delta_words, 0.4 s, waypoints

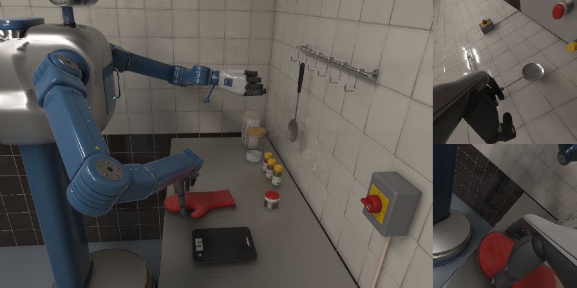R -137 781 1121, -1 100 0, -22 0 98, 136, tips 21 -16 175, 30 149 177, 6 149 178, -18 150 173, -40 147 146. L 206 353 1380, 88 14 46, -47 1 88, 23, tips 24 -35 154, 24 -98 156, 9 -62 106, -14 -58 93, -30 -56 84. Camera 804, 1 42 91, 100 -2 0

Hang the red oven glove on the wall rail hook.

R close 7t500507501i500492501m500492500r500491500l500497502 L right 0t500500500i500501500m500500499r500500499l500500500
